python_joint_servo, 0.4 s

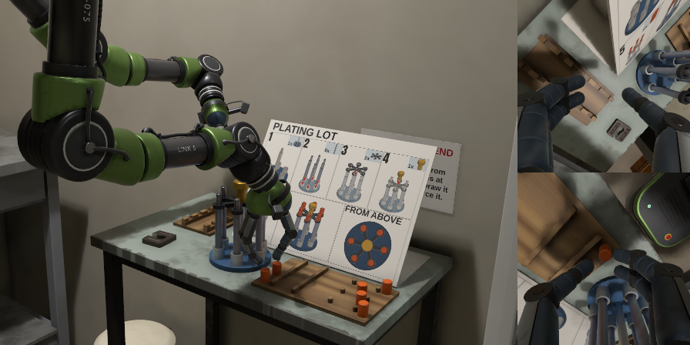R joints 4 -16 102 -25 -53 -139, 412 -282 907, 0 0 -100, -81 59 0, 23, tips 0 -20 145, 12 19 147, -12 19 147. L joints -12 36 48 50 -104 51, 610 -17 1009, 3 -34 -94, -75 -63 20, 44, tips 0 31 145, 12 -30 147, -12 -30 147. Torso joints 822. Camera -467 -916 1389, 77 58 -28, 61 -80 3
right.servo_j([0.072, -0.275, 1.776, -0.439, -0.927, -2.422])
right.gripper.move(0.023)
right.move_thumb(0.000, -0.020, 0.145)
right.move_index(0.012, 0.019, 0.147)
right.move_middle(-0.012, 0.019, 0.147)
left.servo_j([-0.201, 0.620, 0.840, 0.874, -1.822, 0.882])
left.gripper.move(0.044)
left.move_thumb(0.000, 0.031, 0.145)
left.move_index(0.012, -0.030, 0.147)
left.move_middle(-0.012, -0.030, 0.147)
torso.move(0.822)

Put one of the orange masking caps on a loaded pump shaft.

right.servo_j([0.066, -0.260, 1.678, -0.475, -0.854, -2.368])
right.gripper.move(0.021)
right.move_thumb(0.000, -0.018, 0.145)
right.move_index(0.012, 0.017, 0.147)
right.move_middle(-0.012, 0.017, 0.147)
left.move_thumb(0.000, 0.030, 0.145)
